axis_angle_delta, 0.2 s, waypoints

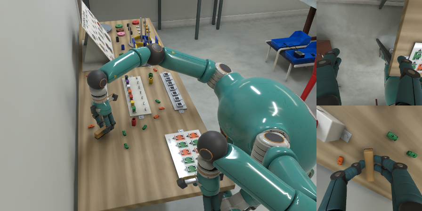R 655 -103 844, 0 -1 -100, -64 77 -1, 14, tips 0 -16 146, 12 15 147, -12 15 146. L 388 361 915, -1 0 -100, 0 -100 0, 126, tips 0 75 145, 12 -74 147, -12 -74 147. Base. Camera 608 800 1640, -16 -77 -61, -98 20 0

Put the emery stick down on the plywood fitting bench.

right position: 0.4 -0.1 -0.8; rotation: -0.05 0.01 -1.00 9.0; gripper: 0.0; thumb: 0.0 2.5 -1.1; index: 0.0 -2.2 -1.0; middle: 0.0 -1.9 -0.9
left position: 0.0 0.1 0.0; rotation: -0.48 -0.86 -0.17 0.5
base: 0.0 0.0 0.0
